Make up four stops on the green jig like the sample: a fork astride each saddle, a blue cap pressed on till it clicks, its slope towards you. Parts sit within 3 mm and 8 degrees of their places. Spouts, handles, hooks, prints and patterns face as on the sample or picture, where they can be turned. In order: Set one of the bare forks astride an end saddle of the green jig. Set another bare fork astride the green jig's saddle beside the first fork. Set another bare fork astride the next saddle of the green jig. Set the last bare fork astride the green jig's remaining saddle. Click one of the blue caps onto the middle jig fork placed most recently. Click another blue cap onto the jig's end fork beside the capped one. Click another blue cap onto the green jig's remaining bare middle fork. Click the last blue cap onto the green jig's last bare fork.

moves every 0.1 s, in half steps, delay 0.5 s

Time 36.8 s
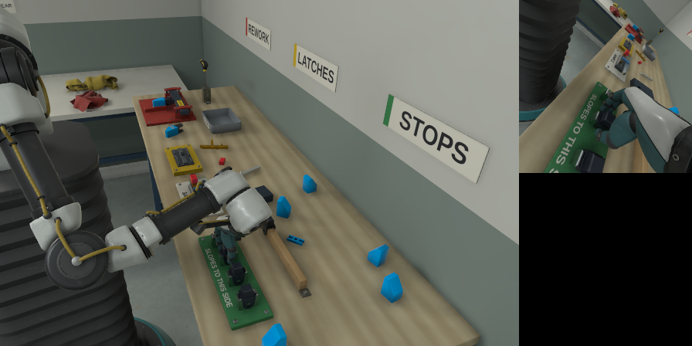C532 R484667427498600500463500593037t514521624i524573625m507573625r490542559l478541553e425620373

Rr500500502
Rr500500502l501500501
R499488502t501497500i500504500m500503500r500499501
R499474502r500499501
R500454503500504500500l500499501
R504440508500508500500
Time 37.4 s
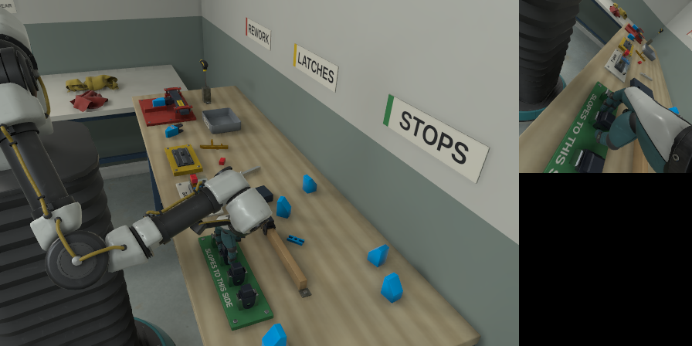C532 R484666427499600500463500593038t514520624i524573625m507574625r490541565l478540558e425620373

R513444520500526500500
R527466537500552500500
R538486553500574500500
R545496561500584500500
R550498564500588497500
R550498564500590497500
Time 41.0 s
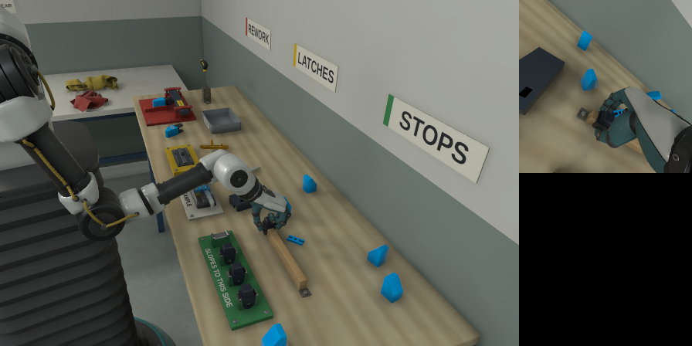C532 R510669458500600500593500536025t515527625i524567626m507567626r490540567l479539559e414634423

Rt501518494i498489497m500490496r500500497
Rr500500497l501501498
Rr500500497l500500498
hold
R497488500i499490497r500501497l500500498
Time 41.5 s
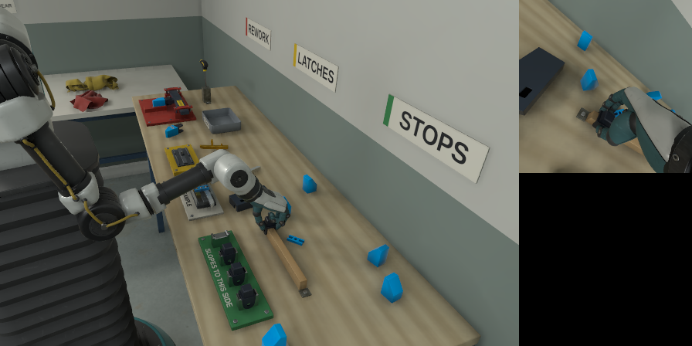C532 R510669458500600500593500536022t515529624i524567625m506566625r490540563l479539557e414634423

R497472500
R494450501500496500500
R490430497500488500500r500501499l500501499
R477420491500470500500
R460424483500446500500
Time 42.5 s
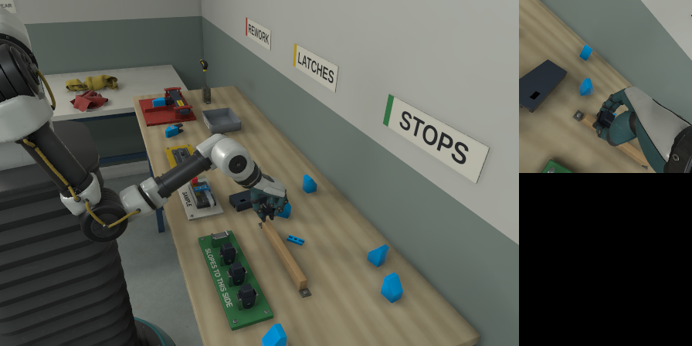C532 R506654457500600500585500552022t515529624i523566625m506566625r490541557l478541552e416634418

R436514472500410503500
R437520474500412503500
R437524474500412503500
R448522476502426501500
R462516484502448501500
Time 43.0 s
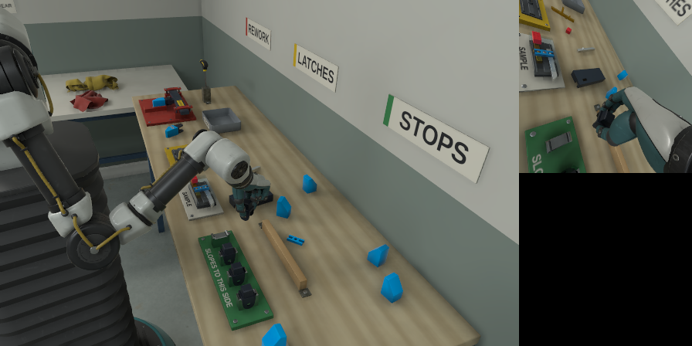C532 R492651450501600499531501595022t515529624i523566625m506566625r490542556l478542551e420630393

R477508491500472503500
R490502497499488502500
hold
hold
hold
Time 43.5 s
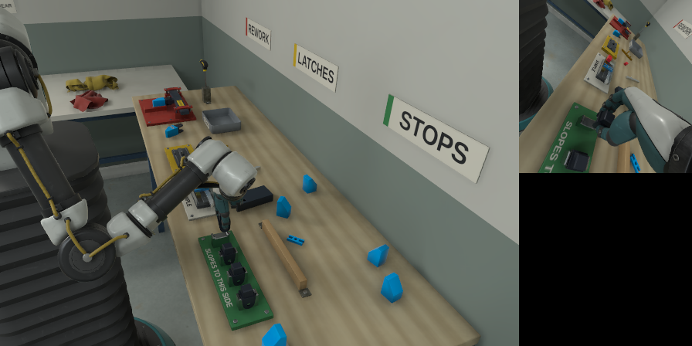C532 R479656444501600500469500595022t515529624i523566625m506566625r490542556l478542551e422627385

R499512502499500502500
R497528500
R497540500499498502500
R497540500499498502500
R499530502
R499520502
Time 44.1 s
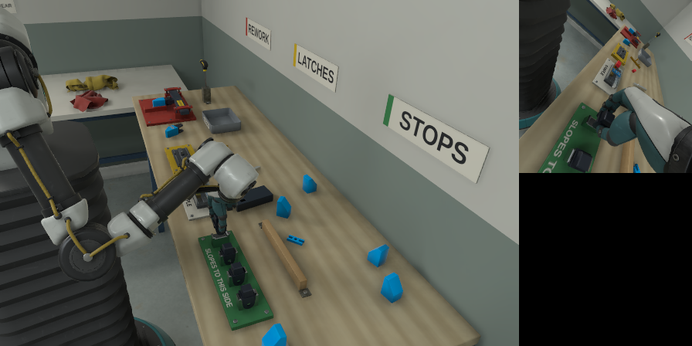C532 R478657444500600500464501593022t515529624i523566625m506566625r490542556l478542551e422627386

R499510502
Rt501514496i499493498m500493498r500501500
Rt500505499i500498500m500498500
Rt500499500i500501500m500501500r500499500
Rt500497500i500503500m500503500r500499500
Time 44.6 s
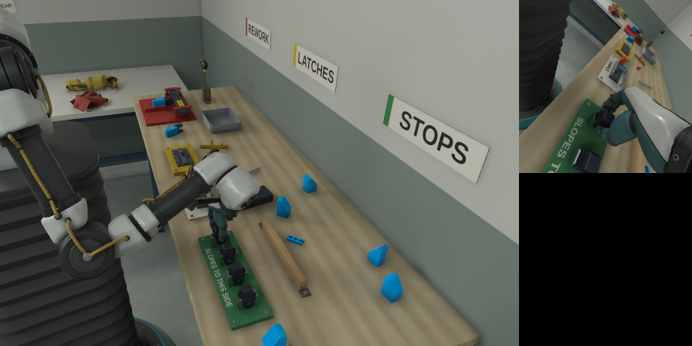C532 R478666444499600499463501593022t515529624i523566625m506566625r490542556l478542551e420629389

Rt500495500i500505500m500505500
Rt500493500i500507500m500507500r500499504l500498504
Rt500495500i500504500m500504500l500499503
Rr500499507l501498505
Rl501500503
Rr500500504l500500503
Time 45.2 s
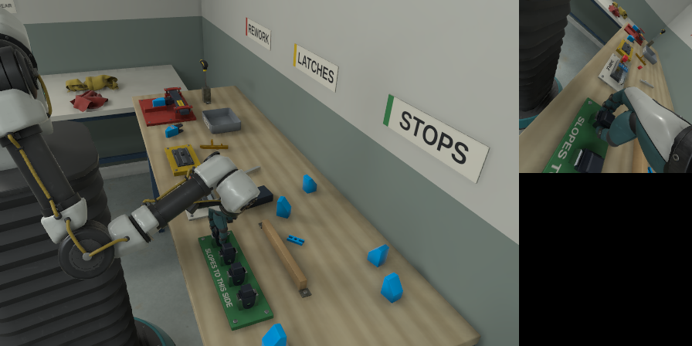C532 R478667443499600499463501593027t515526624i523568625m506568625r490542556l478542551e420629390

Rr500500502l500500502
Rr500500502
Rl500500501
Rl500500501
R499490502t500497500i500503500m500503500
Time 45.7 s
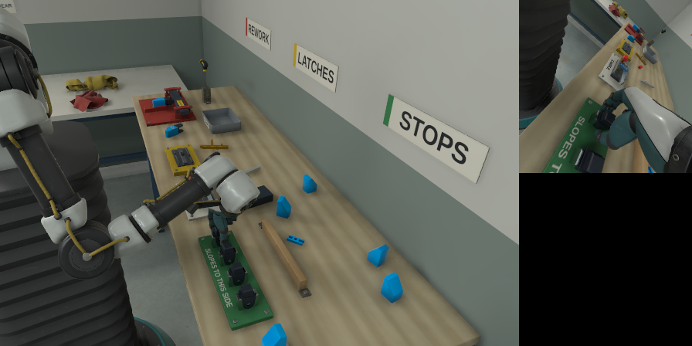C532 R478667443499600499463501593038t515521624i523573625m506574625r490540564l479540556e420629390

R499476502
R500458503t500495500i500505500m500505500
R505440506499502502500
R520444520499510504500l501499501
R545464541497522508500
R566486562497534510500
R581494575498542513500
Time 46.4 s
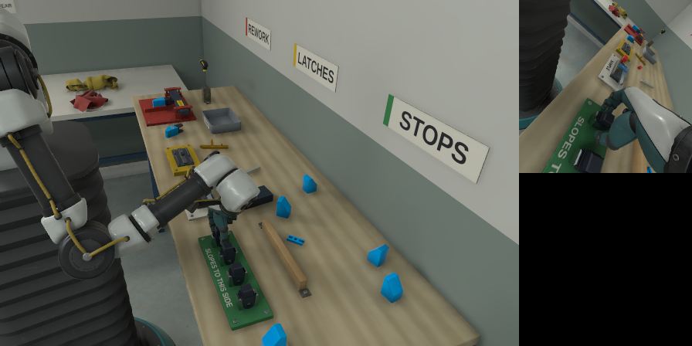C532 R478663444499600499463501593045t514517624i524577625m507577625r490540566l478540559e421629389

R586496579498544513500
R589498578498546513500
R590498577500546513500
R588498575500546513500
R587500574502546511500
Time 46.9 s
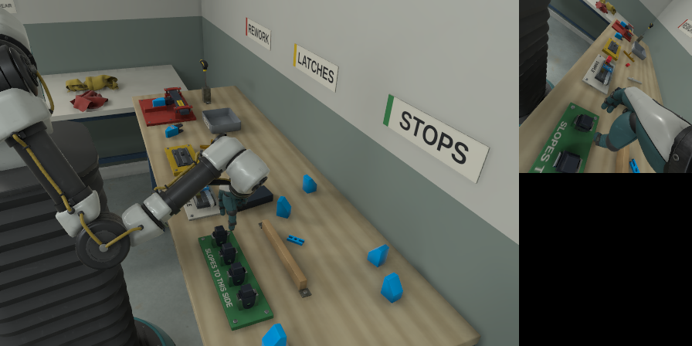C532 R489656453492600498482500598049t514515624i524579625m507579625r490540566l479539560e430627402

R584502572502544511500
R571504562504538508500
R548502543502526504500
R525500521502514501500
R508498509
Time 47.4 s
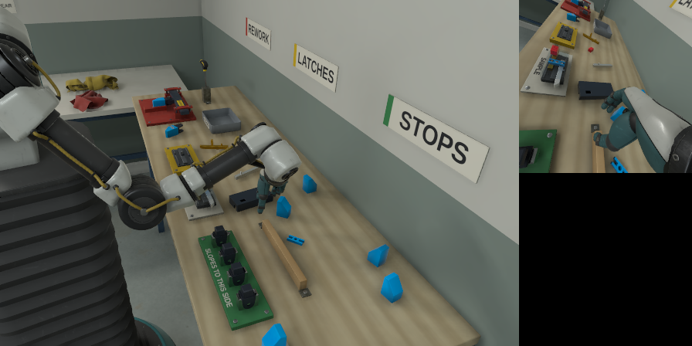C532 R509656469480598503515500599049t514515624i523579625m507579625r490540566l479539560e443618423

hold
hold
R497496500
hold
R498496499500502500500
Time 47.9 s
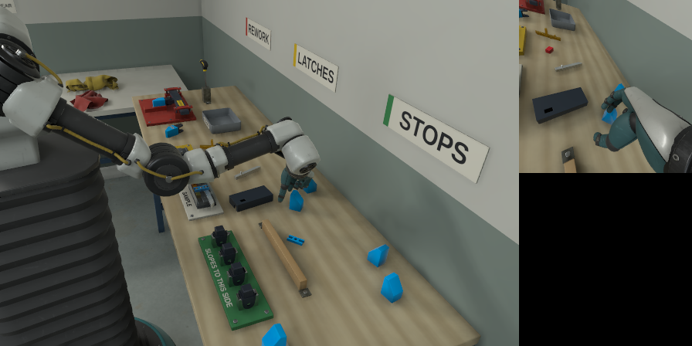C532 R521657481475596509537500593049t514515624i524579625m507579625r490540566l479539560e450608431

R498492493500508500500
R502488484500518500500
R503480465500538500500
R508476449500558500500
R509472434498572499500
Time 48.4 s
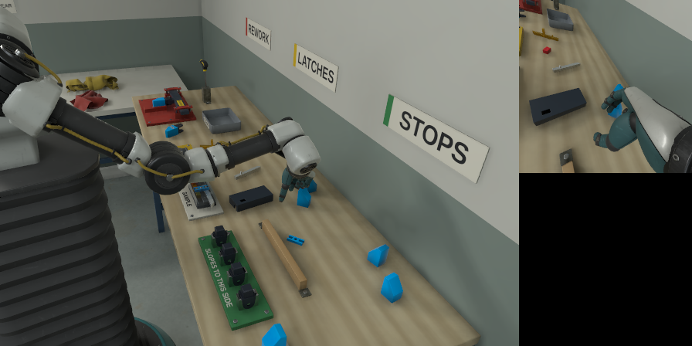C532 R522657481476596510538500592049t514515624i524579625m507579625r490540566l479539560e450609431

R511470431500578500500
R511470431500580500500
R512470434500580500500
R510472436500576500500
R510472440500572500500
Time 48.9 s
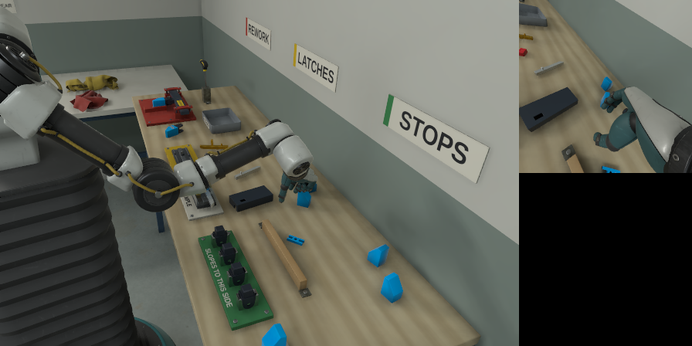C532 R524653472480597517567500574049t514515624i524579625m507579625r490540566l479539560e443618422

R506476455500554500500
R503482475500534500500
R500490490
hold
hold
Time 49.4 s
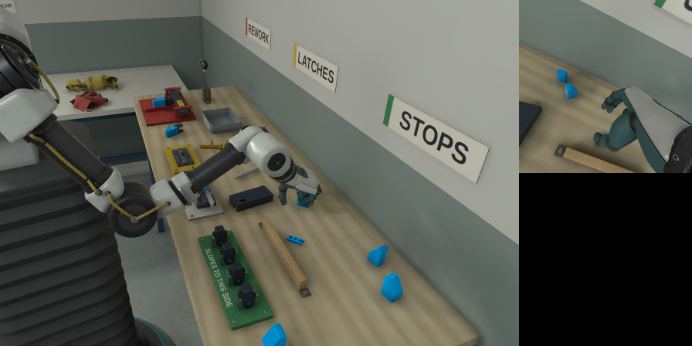C532 R527647456495596526598500520049t514515624i524579625m507579625r490540566l479539560e433626415

hold
R497496500 B500500503
B501498512
B503496526
B504494540
B506493552
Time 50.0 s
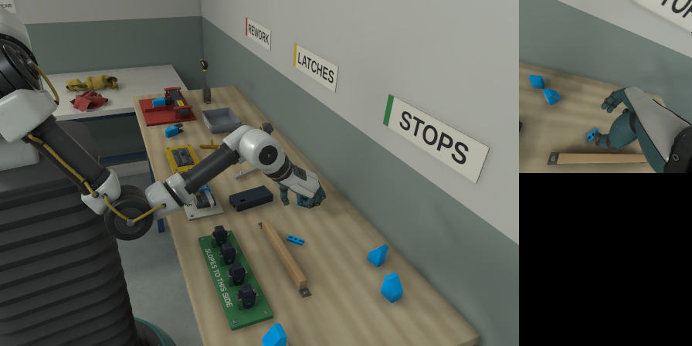C532 R528645452499596526600500505049t514515624i524579625m507579625r490540566l479539560e432626415

B507492562
B508491570
B508490575
B508489578
B508490578
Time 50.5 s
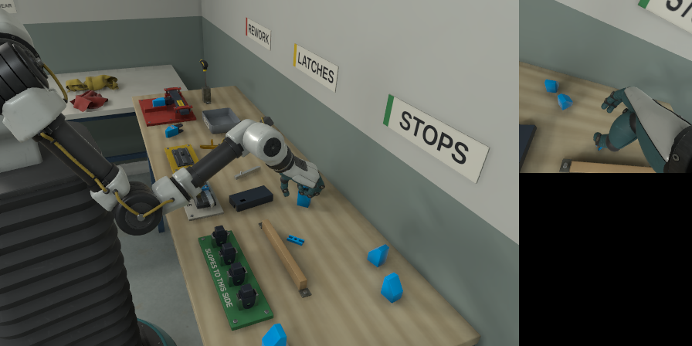C532 R529645468496596526599500516049t514515624i524579625m507579625r490540566l479539560e438626421

B508490575
B508491570
B507492562
B506493551
B504494539
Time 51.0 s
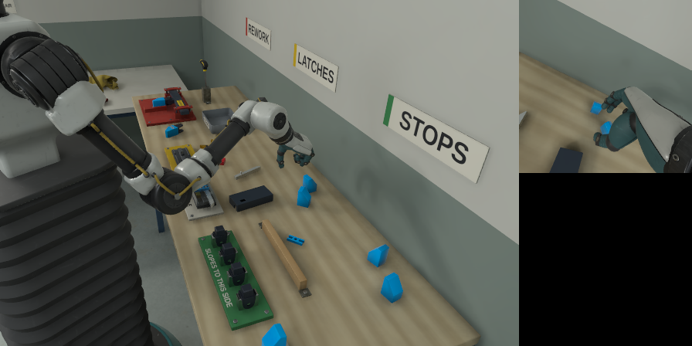C532 R525645510489596524591500542049t514515624i524579625m507579625r490540566l479539560e450626440

B503496526
B501499513
hold
hold
hold
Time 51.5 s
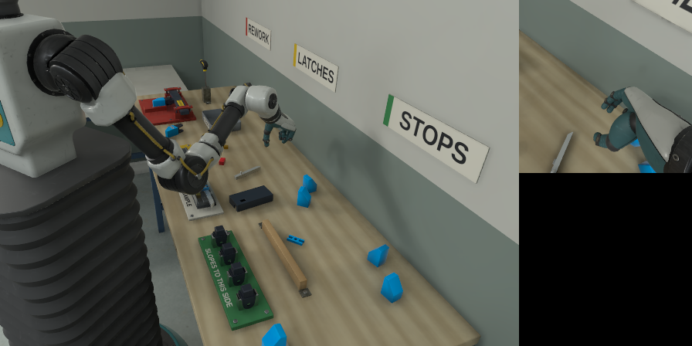C532 R514645541484596521580500560049t514515624i524579625m507579625r490540566l479539560e455626456

hold
hold
hold
hold
hold
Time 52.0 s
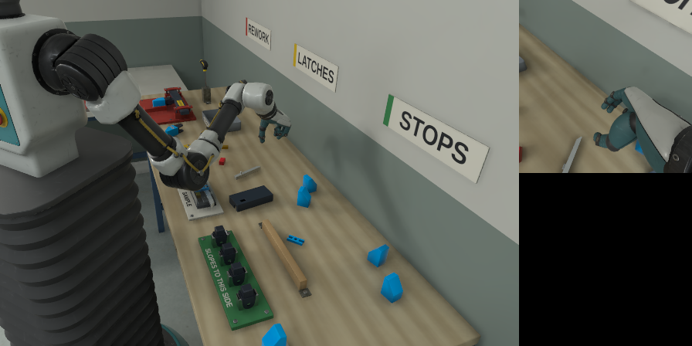C532 R511645543484596521579500562049t514515624i524579625m507579625r490540566l479539560e455626458

R502496494500508500500
R510496487500518500500
R522498474500540500500
R533496462500560500500
R542496454500574500500
R546498452498580499500
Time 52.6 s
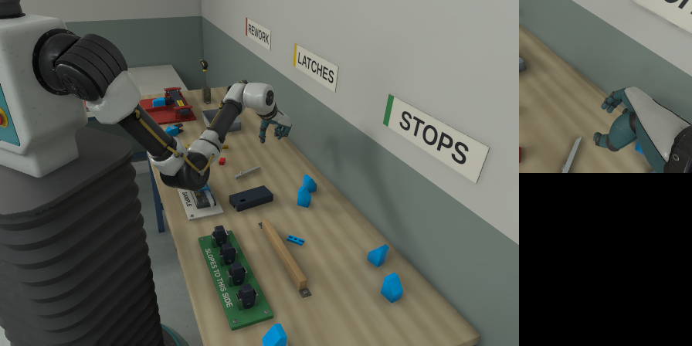C532 R512645543484596521580500561049t514515624i524579625m507579625r490540566l479539560e455626458

R547504450498582499500
R549510451498584499500
R549520451498584499500
R549526451498582499500
R547528453498580499500
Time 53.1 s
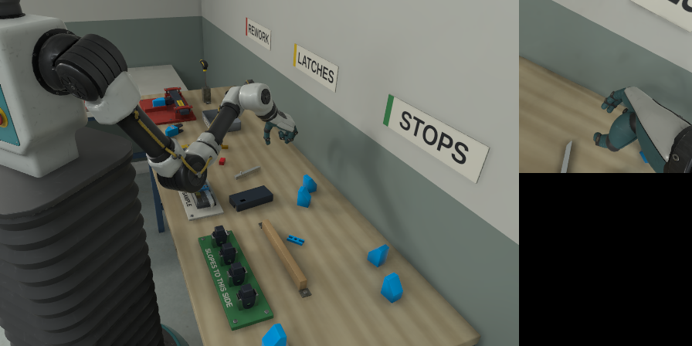C532 R520645536493596526597501524049t514515624i524579625m507579625r490540566l479539560e453627458

R547528453500582500500
R546528455500580500500
R544526458500574500500
R532518467498556499500
R518508479498536499500
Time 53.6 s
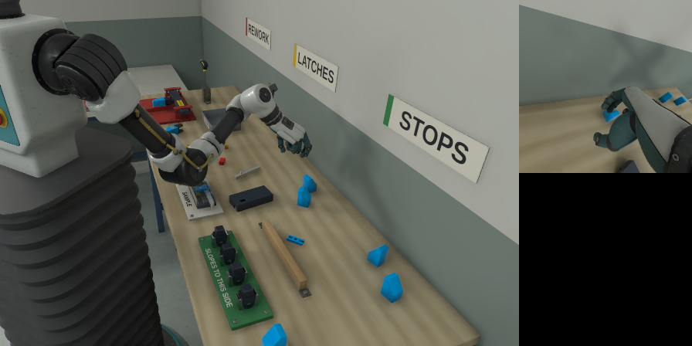C532 R532650524511597524591500458049t514515624i524579625m507579625r490540566l479539560e455624464

hold
R500496497
R498496499500500500500
hold
hold
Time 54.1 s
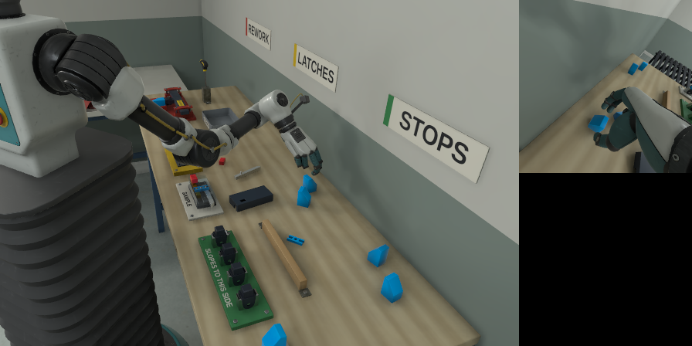C532 R543656514522597514553500415049t514515624i524579625m507579625r490540566l479539560e462615472

R497512498i500499500m500499500
R497528498t501501500
R495540496t501506500i500498500m500498500r500500499l500500499
R497540498501502498500t500501500i501500500m499500500r500499500l500501500
R497538498t500505500i500497500m500497500r500500499l500500499
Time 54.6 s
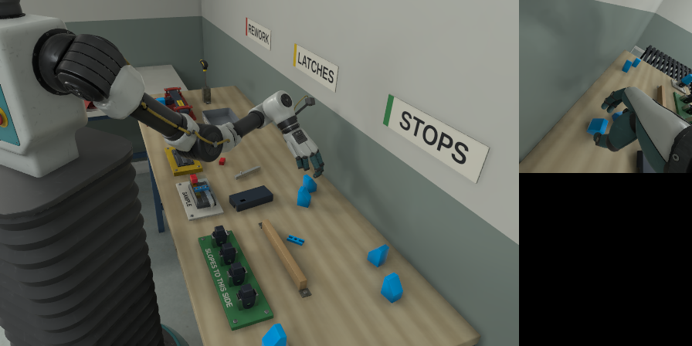C532 R543657514522597512549500413049t514515624i524579625m507579625r490540566l479539560e463614473

R497534498t500499500i500499500m500499500r500500501l500500501
R496524499
R497516498
hold
R498500499
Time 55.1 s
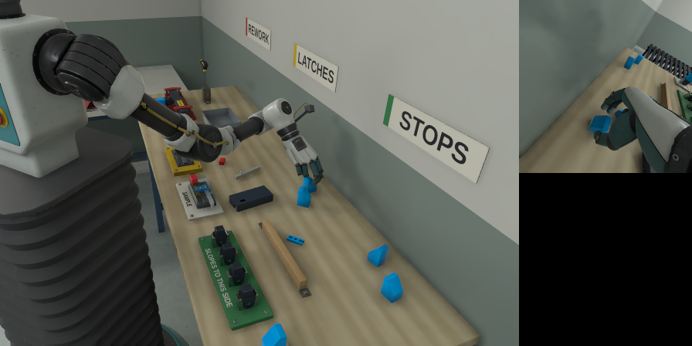C532 R543665513523597513549500413045t515518624i524578625m506578625r490540566l479539559e462614473

hold
Rt500511500i500488500m500488500
Rr500500499
Rt500511500i500488500m500488500
Rt500499500i500498500m500499500
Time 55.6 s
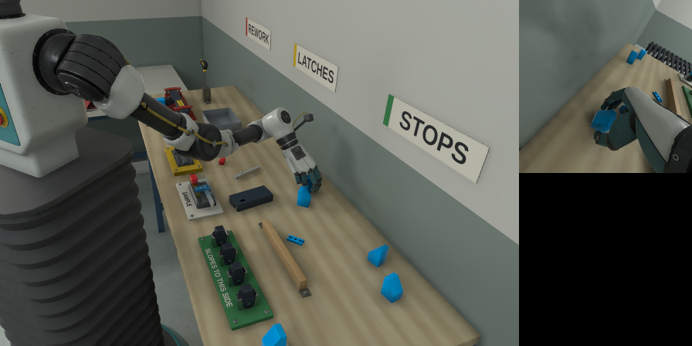C532 R543670513523597513549500413044t515518624i524576625m506577625r490540567l478539560e462614474

Rt501510497i499495498m500496498r500500499l501500498
Rt502522493i498491496m499491495r500500497l501500497
Rt503529490i498487495m499488494
Rr500500497l501500497
Ri498485496m500487495r500500497
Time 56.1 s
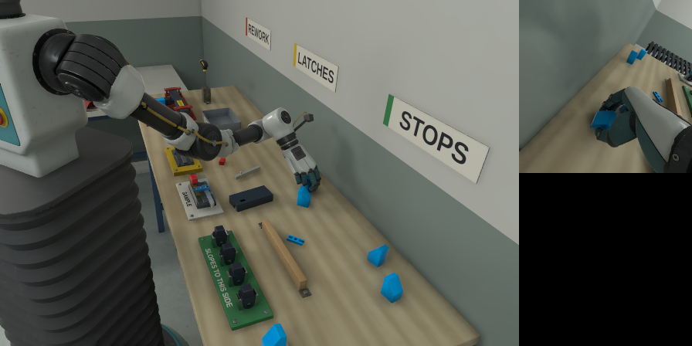C532 R543670513523597513549500413028t515523625i524566626m506567626r490540566l478539560e462614474

Rr500500497l501500498
Rr500500497l500500498
hold
Rr500501497l500500498
R497494498
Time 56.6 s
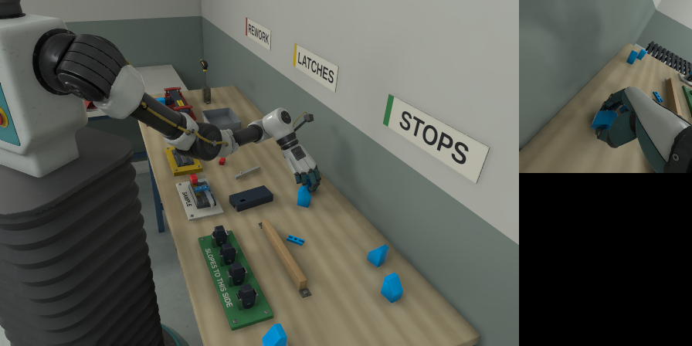C532 R543670513523597513549500413025t515526624i524566625m506566625r490540562l479539556e462614474

R492482497500496500500
R489470494500488500500t502527491r499501499l500501499
R479456492500476500500
R471448489500464500500
R461442486500454500500r500502499l500501499
R455436484500444500500
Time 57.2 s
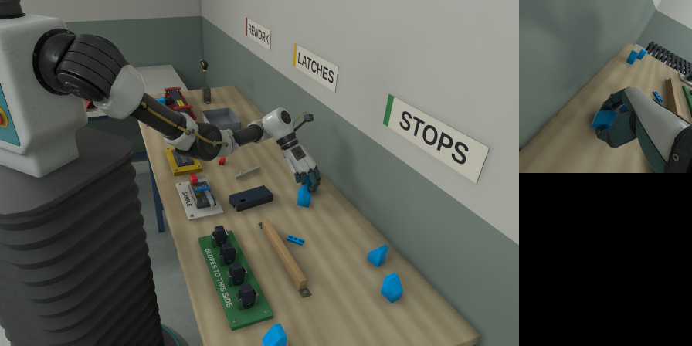C532 R543670513523597513549500413025t515526624i524566626m507566625r490540558l479539553e462614473

R449430482500436500500
R444424481500430500500
R440422480500426500500
R439434482500422500500
R437452481500420500500
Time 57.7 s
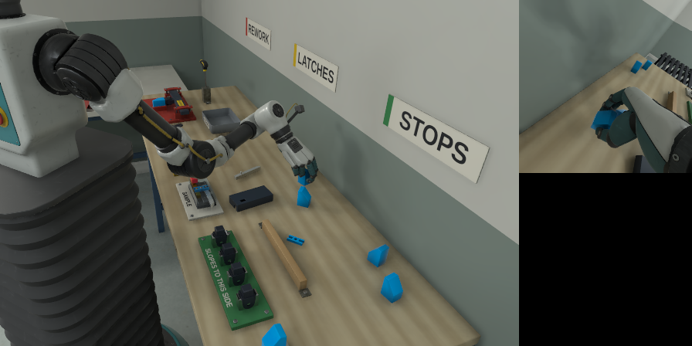C532 R537660511518597518570500428025t515526624i524566625m507566625r490542556l478541551e457625459

R440472480500422500500
R443486483502426501500
R454494488502442501500
R468496493502462501500
R484496498500482500500
